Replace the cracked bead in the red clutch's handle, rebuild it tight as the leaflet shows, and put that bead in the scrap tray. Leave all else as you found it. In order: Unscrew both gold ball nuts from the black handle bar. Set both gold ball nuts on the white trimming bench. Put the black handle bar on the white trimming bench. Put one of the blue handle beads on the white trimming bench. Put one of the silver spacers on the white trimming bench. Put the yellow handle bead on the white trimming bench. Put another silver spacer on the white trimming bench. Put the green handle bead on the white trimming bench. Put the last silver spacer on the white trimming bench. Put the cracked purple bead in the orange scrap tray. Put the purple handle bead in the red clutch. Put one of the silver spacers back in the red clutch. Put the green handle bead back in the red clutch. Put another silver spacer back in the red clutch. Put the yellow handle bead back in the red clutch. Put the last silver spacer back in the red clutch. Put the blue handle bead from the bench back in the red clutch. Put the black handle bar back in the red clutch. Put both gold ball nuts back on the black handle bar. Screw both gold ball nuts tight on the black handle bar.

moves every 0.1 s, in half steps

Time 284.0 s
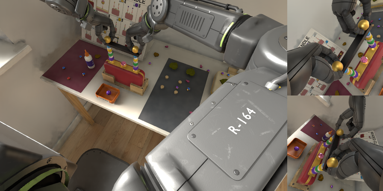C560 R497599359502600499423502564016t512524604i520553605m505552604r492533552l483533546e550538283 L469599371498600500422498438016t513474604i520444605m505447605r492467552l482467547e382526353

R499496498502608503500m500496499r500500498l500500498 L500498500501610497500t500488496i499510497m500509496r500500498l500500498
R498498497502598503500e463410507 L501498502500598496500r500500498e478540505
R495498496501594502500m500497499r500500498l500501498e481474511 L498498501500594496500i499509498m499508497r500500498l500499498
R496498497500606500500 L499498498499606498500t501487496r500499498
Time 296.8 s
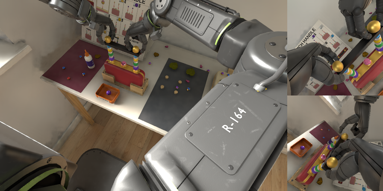C560 R498599359502600499408502539033t513517604i520562605m505562605r492534555l483532548e548543287 L469599371499600499443499418033t512483605i520437605m505438605r492466556l482467550e387527354

R495498496500434504500 L501496497504434500500
hold
Rl500501501
hold
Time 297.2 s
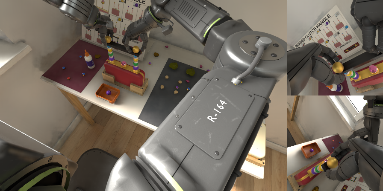C560 R498599359500600500400500501032t513517604i520562605m505562605r492534555l482532549e544546291 L470599371501600500478500402032t512483605i520438605m505438605r492466556l482467550e394526354

hold
Rt500503500i500497500m500496500 L500500500498502501500t500496500i500504500m500504500
R499500498500502500500t500504500i500496500m500495500 Lt500495500i500505500m500505500
Ri500496500m500495500 L499498498498504501500t500495500i500505500m500505500
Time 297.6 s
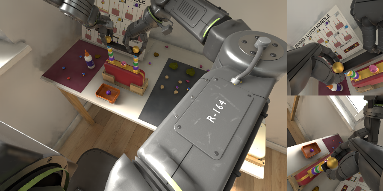C560 R497599359500600500400500501028t513519604i520559605m505559605r492534555l482533550e544546292 L470599371500600500478500402026t512480605i520441605m505441605r492466556l482467550e394526354

R498498497500504500500t500503500i500496500m500495500 Lt500495500i500505500m500505500
Rt500503500i500496500m500496500 Lt500499500i500501500m500501500
R501498497500504500500t500503500 L498500497500502500500t501493498i499503499m500502499r500500499l500500499
Rt500504500 L499500498502504499500t501487496i499506498m500505498r500500497l500500498
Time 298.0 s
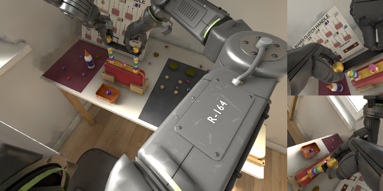C560 R497599359500600500400500503020t513522604i520555605m505554605r492534555l482533550e544546291 L470599371500600499476499403020t513477604i520444605m505445605r492466556l482467550e393526354

R499500498500510500500t500505499i500498499m500497499 L499500498502512499500t502483494i499508497m500507497
R498500497499550498500t501511497i499494498m500494497r500500498l500500498 L499498498500550500500i499509498l501500498
R498500497499594498500t502516495i499492497m500491496e543462453 L499498498500592500500t501485495i499510497m500506498r500500498l501499498e435502495
R500498496500620500500i499493498m500493497r500500497l501500498 L498498497500620500500t500491498i499507499m500503500r500500498
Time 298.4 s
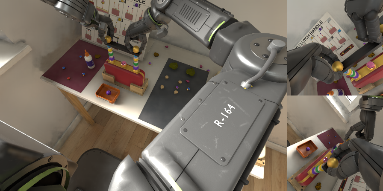C560 R498599359502600499404502528017t512524604i520554604m505553604r492534554l482533549e548544287 L470599371499600499453499412016t513475604i520444605m505447604r492466553l483467547e388527354

R497498495504626503500t503516495i499492498m500492497l501501498e520402462 L497498495500626500500t501489497i499508498m500504499r500500498l500500498
R498496497504618503500r500500498 L496498497499618498500t501487496i499509497m500505498r500500498l500500498
R498496497504606503500m500493498r500500498l500500498 L500498500500608496500t501486496i499511497m500507497r500500498
R498498497501598502500e472432507 L501498502500600496500m500506498r500500498l500500498
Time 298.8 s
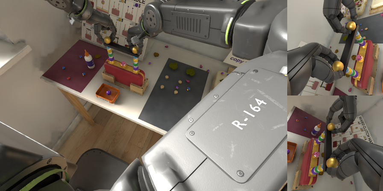C560 R498599359501600499445501584016t513523604i520553605m505550604r492534552l483534546e548526282 L469599371498600500407498463016t514474604i519442605m505448604r492466550l482467545e379527352

R496498497501600502500t502518494m500496499r500500498l500500498e488494511 L502498499501602497500m500504499r500499498l500499498
R497498499501614502500t502517495m500497499r500500498 L503498496499614498500t501485495i500511497
R499496503503628501500t503516495i499496499m500498499r500500498l500501498 L502498495497626499500t502487496i500511497m500502500
R498496505503638498500i499497500m500497499r500501498e437504564 L501500493495638498500t502495498i500508498m500501500r500499499l500499500
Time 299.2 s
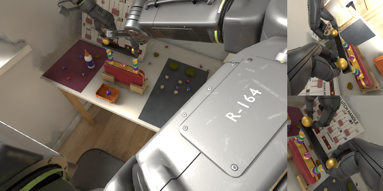C560 R497599358499600498506502600014t510522604i520551604m505548603r492534549l482534544e546525285 L470599372498600502404498527003t512465601i519446605m505452603r492465548l482466543e381539355

R496496505503626498500t505515497e427492566 L497498490495626498500t501500501i500506499m500499501
R495498503503584496500t506514497i500499500m500499500l500501499 L496498489496586497500t500504502
R495500503t508510498i501501500m500502501r500501499 Lt501505502i501501500m500497501
Rt509508499m500501501 Lt502505502m500498501r499500501l500501501
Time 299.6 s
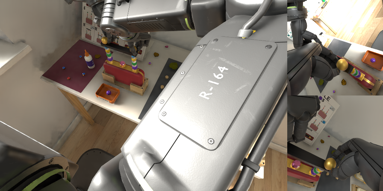C560 R498598358499600500558501581011t507525603i519549604m505547603r492535548l482535543e537523293 L471598372501600501433500574003t510466602i519449605m505451604r492465548l482465543e392545356

Rt506505500m500501501r499501500l500500501 L492500498498504501500t502505502i501501500m500498501r499500502l500501502
Rt505503500m500502501r500500501l500499502 L492502498r500501503l500501503
Rt505500501i500502501m500502501r500499503l500499503 Lt504502501i500501500r500501503
Rm500502501r500499504l501498503 Lt504501500m500499500l500501502
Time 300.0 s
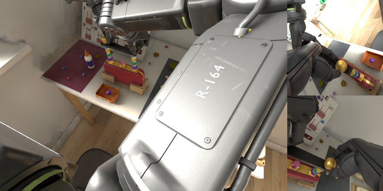C560 R498598358499600500559500581012t507524604i520550604m505549604r492535549l482534545e536523294 L470598371501600500434500575010t509471604i520447605m505449605r492466551l482466546e392545356

Rt504501500i500501500m500501500r500500502l500500501 Lt502501500i500501500l500500501
Rt501501500i500499500m500499500r500500499l500500499 Lt500499500m500501500r500500499l500500499
R494502501500484500500i500499499m500499499 L495500498501484502500t499500500i500499500m500499500
R496502500500440500500t501499500i500501500m500501500 L495502498501440502500t500501500i500498500
